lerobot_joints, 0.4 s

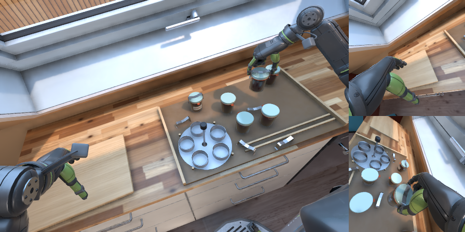R joints 75 62 -38 79 95 -95 -31, 503 -387 222, 1 0 -100, 67 74 0, 48, tips 14 4 125, 16 89 126, 7 45 63, -10 43 56, -22 42 51. L joints 106 66 -66 103 83 -97 35, 464 336 306, 0 0 -100, -100 0 0, 96, tips 15 12 123, 21 -106 124, 4 -106 125, -13 -107 122, -28 -104 102. Torso joints 432. Base. Camera 149 156 720, 60 -23 -77, -53 -84 -16
{"right_j1.pos": 74.8, "right_j2.pos": 61.7, "right_j3.pos": -37.9, "right_j4.pos": 79.4, "right_j5.pos": 95.4, "right_j6.pos": -94.8, "right_j7.pos": -31.3, "right_grip.pos": 50, "right_thumb_x.pos": 14.4, "right_thumb_y.pos": 4.3, "right_thumb_z.pos": 124.6, "right_index_x.pos": 15.6, "right_index_y.pos": 89.2, "right_index_z.pos": 125.6, "right_middle_x.pos": 6.6, "right_middle_y.pos": 45.1, "right_middle_z.pos": 62.9, "right_ring_x.pos": -9.8, "right_ring_y.pos": 42.7, "right_ring_z.pos": 55.7, "right_little_x.pos": -21.9, "right_little_y.pos": 42.2, "right_little_z.pos": 50.9, "left_j1.pos": 106.5, "left_j2.pos": 66.3, "left_j3.pos": -66.3, "left_j4.pos": 103.4, "left_j5.pos": 83.2, "left_j6.pos": -96.6, "left_j7.pos": 35.1, "left_grip.pos": 100, "left_thumb_x.pos": 15.1, "left_thumb_y.pos": 12.0, "left_thumb_z.pos": 123.1, "left_index_x.pos": 21.1, "left_index_y.pos": -105.6, "left_index_z.pos": 124.2, "left_middle_x.pos": 4.0, "left_middle_y.pos": -106.2, "left_middle_z.pos": 125.3, "left_ring_x.pos": -12.5, "left_ring_y.pos": -106.9, "left_ring_z.pos": 121.5, "left_little_x.pos": -28.1, "left_little_y.pos": -104.4, "left_little_z.pos": 102.2, "t1.pos": 432.4, "forward.pos": 0.0, "left.pos": 0.0, "turn_left.pos": 0.0}

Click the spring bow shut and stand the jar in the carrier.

{"right_j1.pos": 76.3, "right_j2.pos": 51.2, "right_j3.pos": -39.7, "right_j4.pos": 83.4, "right_j5.pos": 94.2, "right_j6.pos": -94.6, "right_j7.pos": -27.4, "right_grip.pos": 34, "right_thumb_x.pos": 17.0, "right_thumb_y.pos": 35.9, "right_thumb_z.pos": 120.9, "right_index_x.pos": 17.6, "right_index_y.pos": 57.9, "right_index_z.pos": 121.9, "right_middle_x.pos": 6.7, "right_middle_y.pos": 44.4, "right_middle_z.pos": 62.5, "right_ring_x.pos": -9.9, "right_ring_y.pos": 42.8, "right_ring_z.pos": 55.4, "right_little_x.pos": -21.6, "right_little_y.pos": 42.2, "right_little_z.pos": 51.1, "left_j1.pos": 106.5, "left_j2.pos": 66.4, "left_j3.pos": -66.2, "left_j4.pos": 103.5, "left_j5.pos": 83.3, "left_j6.pos": -96.6, "left_j7.pos": 35.1, "left_grip.pos": 100, "left_thumb_x.pos": 15.0, "left_thumb_y.pos": 12.0, "left_thumb_z.pos": 123.1, "left_index_x.pos": 21.1, "left_index_y.pos": -105.6, "left_index_z.pos": 124.2, "left_middle_x.pos": 4.0, "left_middle_y.pos": -106.2, "left_middle_z.pos": 125.3, "left_ring_x.pos": -12.6, "left_ring_y.pos": -106.9, "left_ring_z.pos": 121.5, "left_little_x.pos": -28.2, "left_little_y.pos": -104.4, "left_little_z.pos": 102.2, "t1.pos": 432.6, "forward.pos": 0.1, "left.pos": 0.1, "turn_left.pos": 0.0}
